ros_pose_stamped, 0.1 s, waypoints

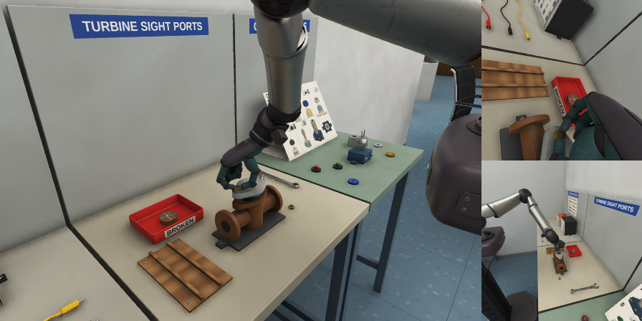R 549 38 133, 0 0 -100, 74 67 0, 5, tips 19 32 106, 18 60 108, 7 44 63, -10 42 57, -22 41 51. Base. Camera 121 543 505, 58 -71 -40, -78 -63 -1
pose: {position: {x: 0.5489, y: 0.0378, z: 0.1328}, orientation: {x: -0.403, y: -0.915, z: 0.000, w: 0.000}}
gripper: {position: 0.0049}
thumb: {thumb_x: 0.0186, thumb_y: 0.0321, thumb_z: 0.1063}
index: {index_x: 0.0181, index_y: 0.0596, index_z: 0.1081}
middle: {middle_x: 0.0067, middle_y: 0.0445, middle_z: 0.0628}
ring: {ring_x: -0.0103, ring_y: 0.0419, ring_z: 0.0565}
little: {little_x: -0.0217, little_y: 0.0411, little_z: 0.0512}
base: {forward: 0.0000, left: 0.0000, turn_left: 0.000}

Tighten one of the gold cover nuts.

pose: {position: {x: 0.5470, y: 0.0376, z: 0.1322}, orientation: {x: -0.732, y: -0.681, z: 0.000, w: 0.000}}
gripper: {position: 0.0000}
thumb: {thumb_x: 0.0184, thumb_y: 0.0404, thumb_z: 0.1016}
index: {index_x: 0.0203, index_y: 0.0483, index_z: 0.1018}
middle: {middle_x: 0.0067, middle_y: 0.0452, middle_z: 0.0623}
ring: {ring_x: -0.0096, ring_y: 0.0416, ring_z: 0.0572}
little: {little_x: -0.0211, little_y: 0.0408, little_z: 0.0512}
base: {forward: -0.0001, left: -0.0005, turn_left: 0.000}
